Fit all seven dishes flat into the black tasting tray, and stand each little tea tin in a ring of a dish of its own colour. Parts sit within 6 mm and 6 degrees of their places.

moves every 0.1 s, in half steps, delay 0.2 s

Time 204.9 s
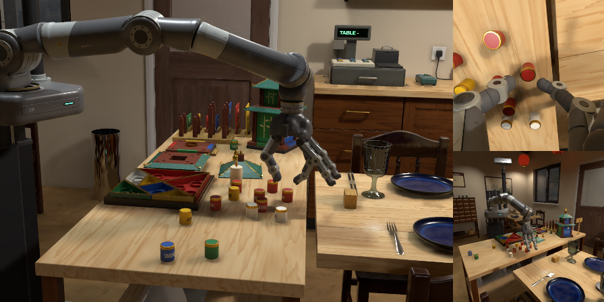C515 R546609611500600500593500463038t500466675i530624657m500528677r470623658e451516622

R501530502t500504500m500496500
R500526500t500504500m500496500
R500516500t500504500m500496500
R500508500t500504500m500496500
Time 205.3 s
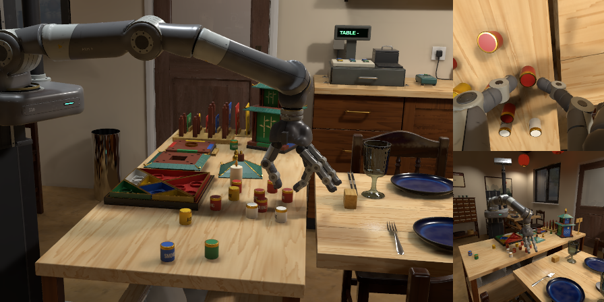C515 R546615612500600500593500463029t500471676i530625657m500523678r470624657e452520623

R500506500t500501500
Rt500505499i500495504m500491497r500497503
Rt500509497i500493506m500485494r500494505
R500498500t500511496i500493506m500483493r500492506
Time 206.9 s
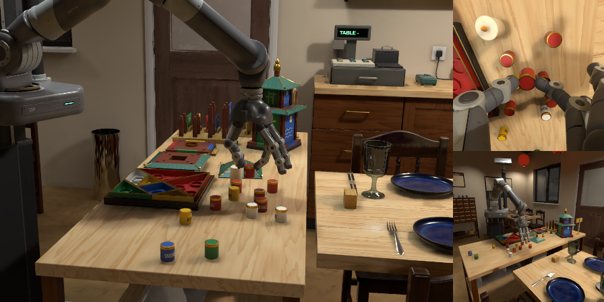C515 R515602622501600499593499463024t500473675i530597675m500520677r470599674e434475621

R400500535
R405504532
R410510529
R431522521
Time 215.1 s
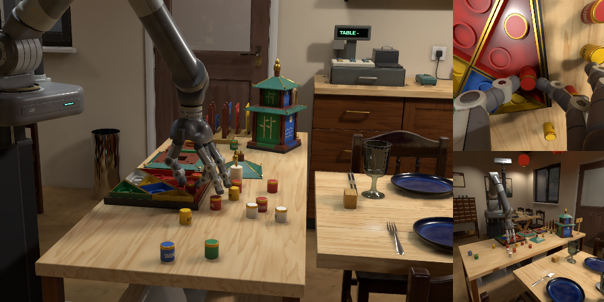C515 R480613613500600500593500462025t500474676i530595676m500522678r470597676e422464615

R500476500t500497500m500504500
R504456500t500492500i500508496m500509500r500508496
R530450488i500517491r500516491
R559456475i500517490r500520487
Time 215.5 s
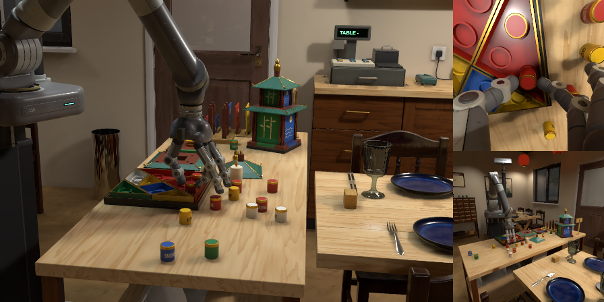C515 R480610613500600500593500462031t500471676i530595676m500526678r470597676e419461615

R581474468i500516489m500503500r500516489
R588492465i500512491r500510492
R590500464i500512491r500509493
R589502463r500506495
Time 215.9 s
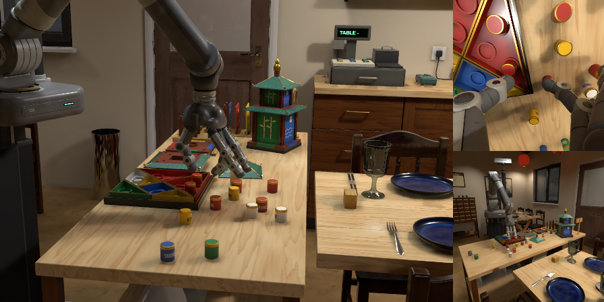C515 R494602607500600500593501462045t500465676i530614665m500533678r470617664e424467613

R589500463
R589500463i500502498r500502498
R584508466
R573518470
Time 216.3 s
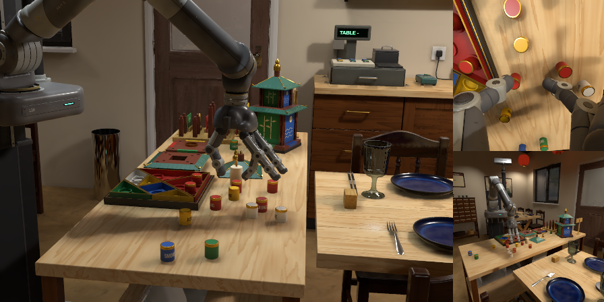C515 R514602598499600501593501462045t500465676i530624658m500533678r470624658e434481610

R546528480
R523534492498500497500
R508522498
hold
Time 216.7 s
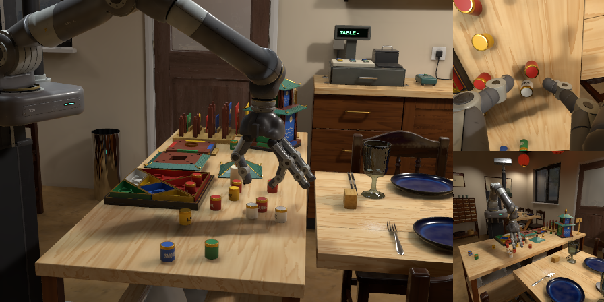C515 R527607593499600501593501462045t500465676i530624657m500533678r470624657e441495609

hold
R499514498t500504500m500496500
R500530500t500505500m500495500
R500532500
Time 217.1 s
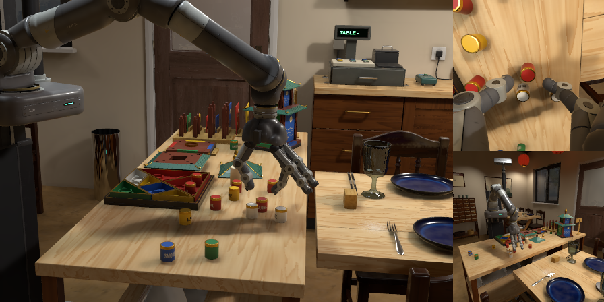C515 R528609593500600500593500462045t500465676i530624657m500533678r470624657e441495609

R500524500t500505500m500495500
R498516501t500505500m500495500
R500510500t500505500
R500504500t500505500m500495500
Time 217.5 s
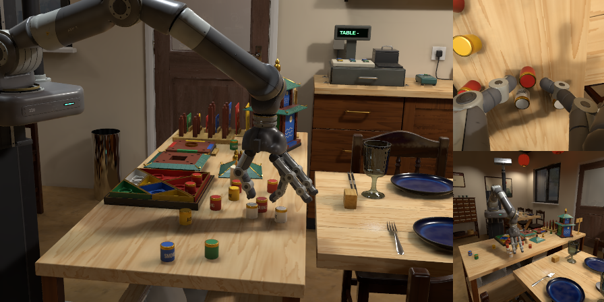C515 R528615593500600500593500462034t500470676i530624657m500527678r470624657e443499609

Rt500505500m500495500
Rt500501500m500499500
R500496500t500504499i500498502m500493498r500498502
R500472500t500508497i500493506m500486495r500493506
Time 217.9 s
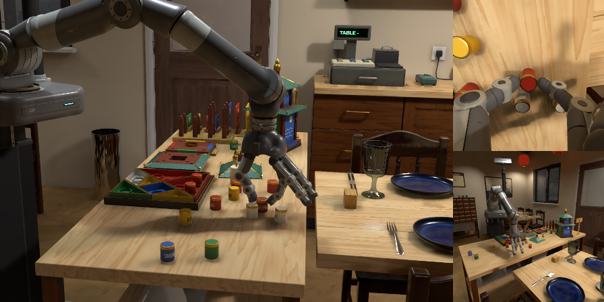C515 R528616593500600500593500462027t500474676i530624657m500524678r470624657e443499609

R496446500t500511496m500482493
R476434511i500492506r500492506
R454440524t500512496i500492506m500483494r500492506
R431462537i500492506r500492506e456418504
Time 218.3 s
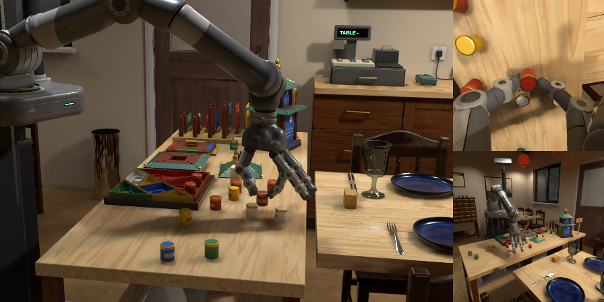C515 R527609593501600500593499462024t500475676i530619662m500523678r470619662e439491609

R414486547i500492505r500492505
R407498551i500492505r500492505
R406498554i500492505r500492505
R405498552i500492505r500492505
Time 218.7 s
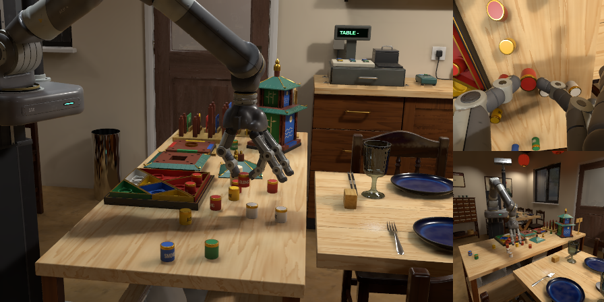C515 R511602602501600499593499462024t500475675i530609669m500522678r470609669e429473612

R404498550i500492504r500493504
R407498551
R407498551
R412504548i500496502r500498501
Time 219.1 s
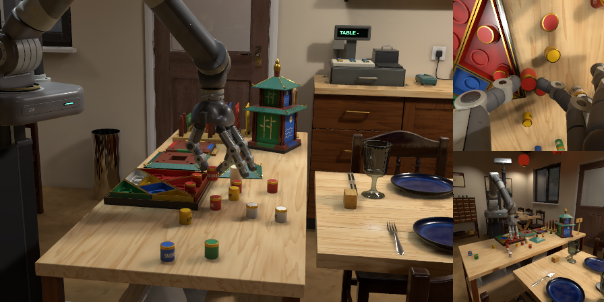C515 R490601614501600500593499462024t500475675i530599674m500522678r470600674e419460618

R423514542
R453532527
R484542509
R498530501
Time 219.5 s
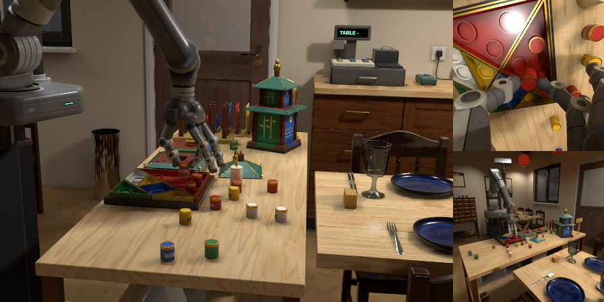C515 R472603625501600499593499462024t500475675i530595676m500522678r470598675e414455623

hold
hold
hold
hold
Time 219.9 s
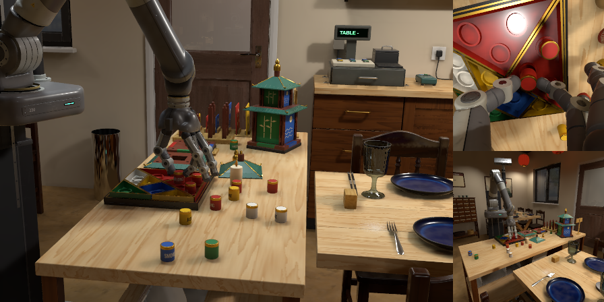C515 R471609625500600500593500462024t500475675i530595677m500522678r470598675e417457622

R501500497
R501500497
hold
hold
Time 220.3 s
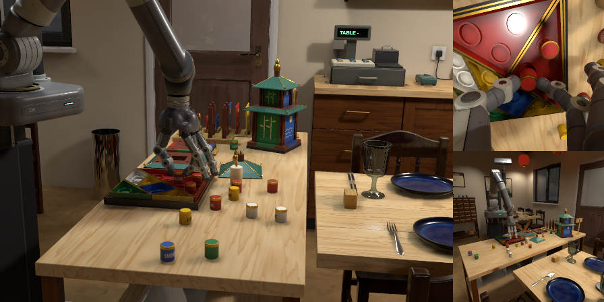C515 R471609625500600500593500462024t500475675i530595677m500522678r470598675e417457622

hold
R499506503
R499514503
R500518500
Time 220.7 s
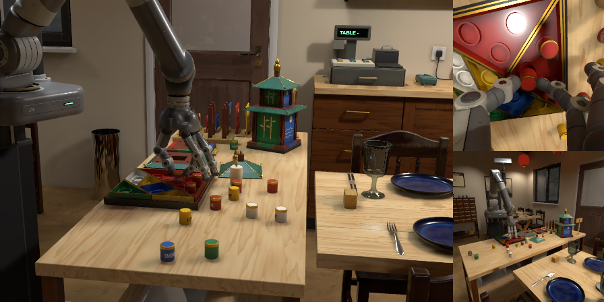C515 R471609625500600500593500462024t500475675i530595677m500522678r470598675e417457622

R500516500501500497500
R500512500
R500508500
R500504500
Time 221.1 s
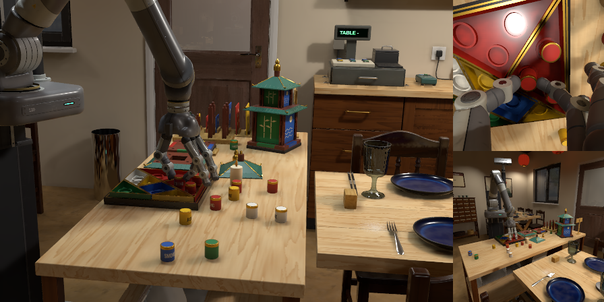C515 R471613625501600500593499462024t500475675i530595677m500522678r470598675e419459622

hold
hold
hold
hold
hold
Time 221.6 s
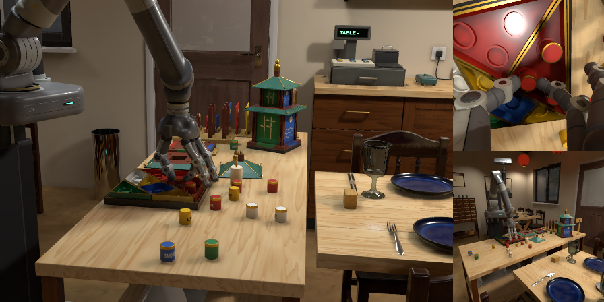C515 R471613625501600500593499462024t500475675i530595677m500522678r470598675e419459622

R498500501
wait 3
Rt500506498m500491497
Rt500501500m500499500
Rt500498500m500501500
R500496500t500497500m500502500
R500478500t500495500m500503500
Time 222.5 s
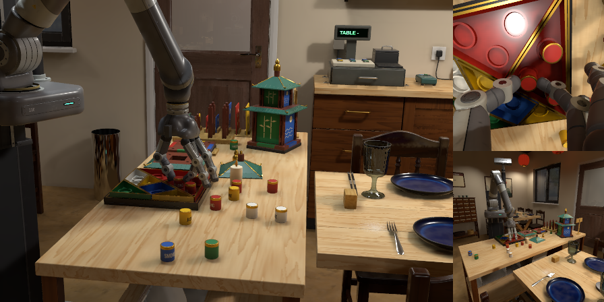C515 R471613625501600500593499462026t500475676i530595677m500524678r470598675e419459622

R504456500500502500500t500491500i500509496m500508500r500508496
R533450504500506500500i500517491m500508500r500515491
R564456507501508502500i500517490r500516490
R587476510499512503500i500515490r500513491
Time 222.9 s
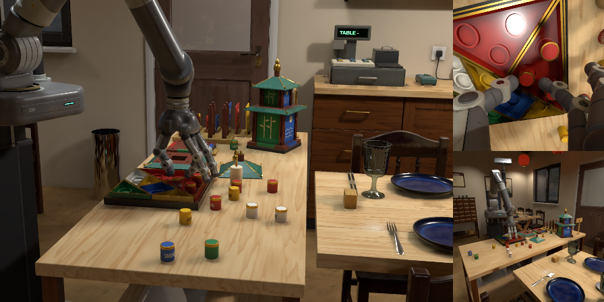C515 R472607625502600500592499461037t500469676i530599675m500529678r470602674e416456623

R596492510498514501500i500512491r500512491
R597500511500514500500i500512491r500510492
R596502510500514500500r500507494
R588508509500514500500i500505495
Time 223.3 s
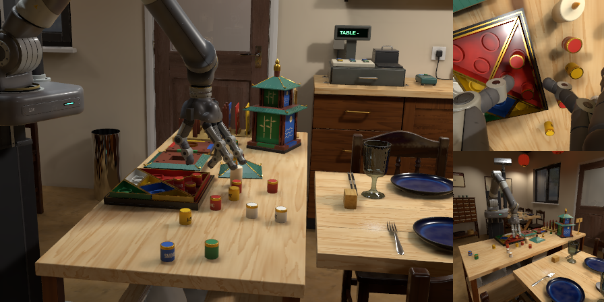C515 R492602627500600500588500453045t500465676i530617663m500533678r470619662e424463625

R577516509499512498500r500502498
R551528505499506498500
R524534502501502497500r500503497e524532493
R507524500e508516491
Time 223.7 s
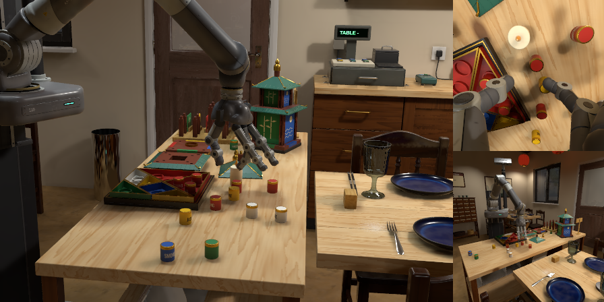C515 R510605629499600500583500444045t500465676i530624657m500533678r470622659e434475627

hold
hold
hold
R499514498t500504500m500496500r500503498
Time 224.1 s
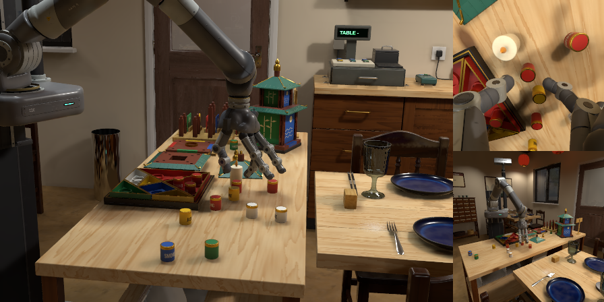C515 R512609629500600500583500444045t500465676i530624657m500533678r470622659e436477626

R499528498t500505500m500495500
R498532501m500495500
R500526500t500505500m500495500
R500516500t500504500m500495500
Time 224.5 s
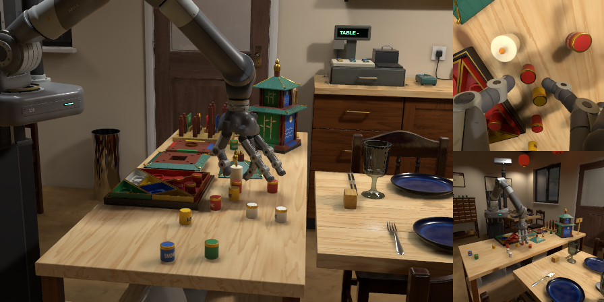C515 R512613629500600500583500444039t500468676i530624657m500530678r470624658e437479626

R500508500t500504500m500495500
R500504500t500504500m500495500
Rt500504500m500495500
Rt500499500m500499500
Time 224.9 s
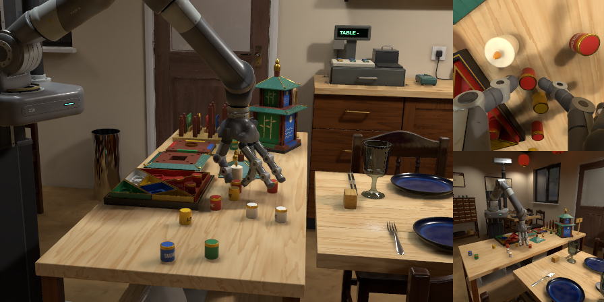C515 R512616629500600500583500444029t500472676i530624657m500525678r470624657e438481626

R500496500t500503499i500499501m500493498r500498502
R500472500t500508497i500496503m500487495r500493506
R494444501t500512496i500493505m500483493
R474432510i500492506r500492506
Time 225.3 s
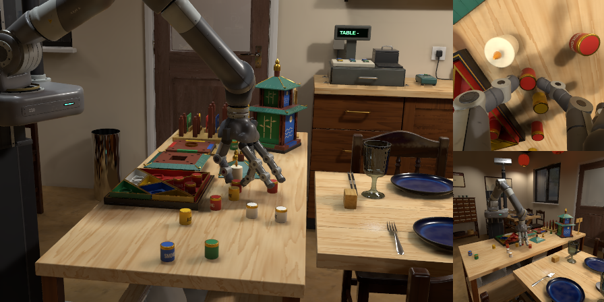C515 R512614629500600500583500444025t500473676i530623658m500522678r470623659e437479626

R448440523t500512496i500493506m500484494r500492506
R427464533i500493505r500492506
R408488541i500492505r500492505
R401498545i500492505r500492505
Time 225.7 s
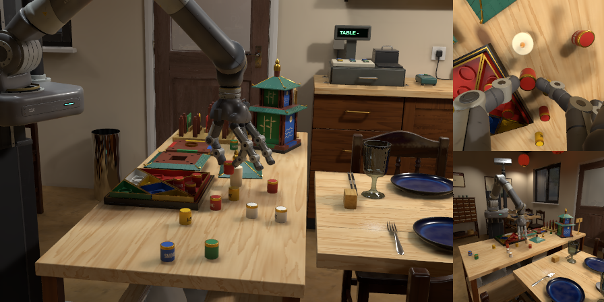C515 R502602634501600500583499444024t500474675i530615664m500521677r470613666e428466628

R401498545i500493504r500492505
R407502542i500495504r500492505
R417512536i500495503r500492505
R450530522i500495503r500494503
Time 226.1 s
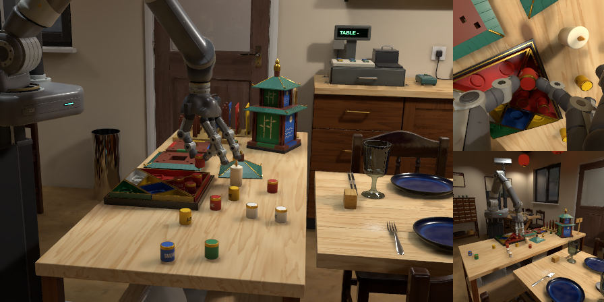C515 R480602644501600500583499444024t500474675i530606670m500521677r470604672e418456634

R483542507i500493504
R498530501
Ri500495503r500497501
Ri500495503
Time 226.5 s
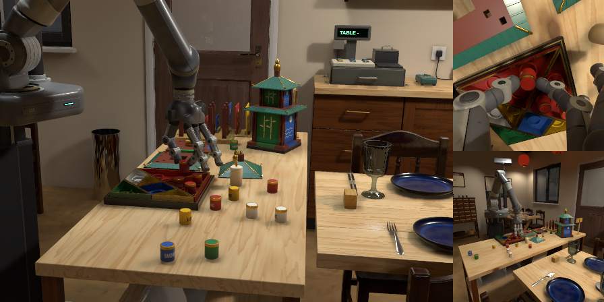C515 R473609647500600500583500444024t500474675i530599674m500521677r470597675e419457636

hold
hold
hold
R502508499
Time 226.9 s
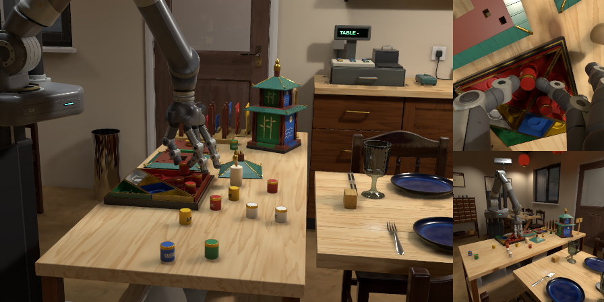C515 R473608647500600500583500444024t500474675i530595676m500521677r470595676e419457636

R503514498503500501500
R502516499
R500516500
R500512500
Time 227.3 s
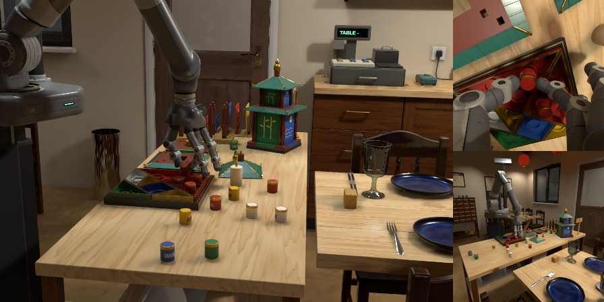C515 R474611647500600501583501444024t500474675i530595677m500521677r470595676e421459635

R500508500
hold
R498502501
hold
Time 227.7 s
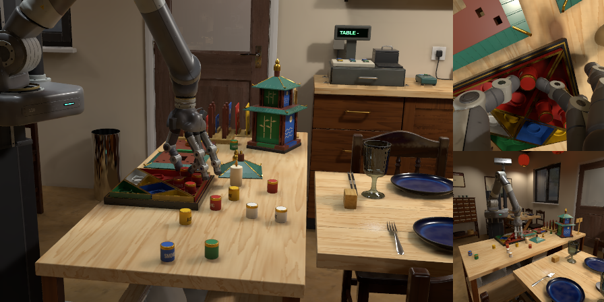C515 R474613647500600501583501444024t500474675i530595677m500521677r470595676e422460635

R500500500
Rt500509497m500488496
R499500498t500503499m500496499
Rt500499500m500501500
R500502500t500498500m500502500
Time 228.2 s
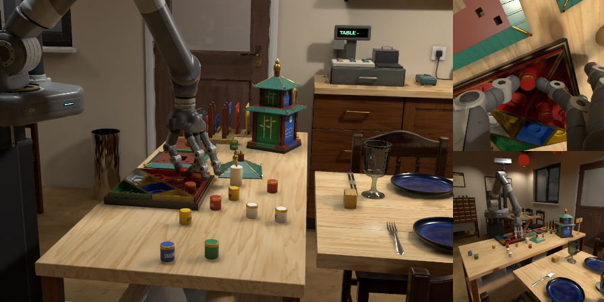C515 R474613647500600501583501444024t500474675i530595677m500522677r470595676e422460635

R500496500t500496500m500503500
R500472500500502500500t500495500m500504500
R506448499500506500500t500491500i500515492m500509500r500514492
R530434492500518500500t500494500i500519489r500517491
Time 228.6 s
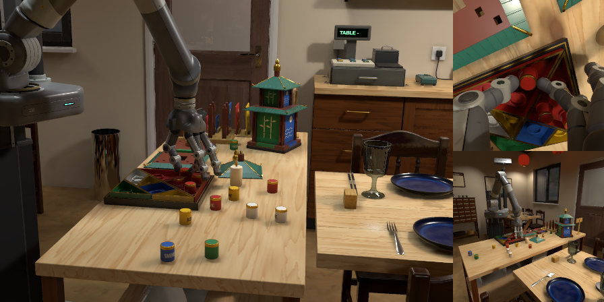C515 R474612647500600501583501444030t500471675i530595677m500525678r470595676e421459635

R558434485500530500500i500519489r500517490
R585456479498538501500i500516489r500515490
R600480477498542501500i500512491r500513490e540534498
R604494477500546500500i500508493r500510492e552546498
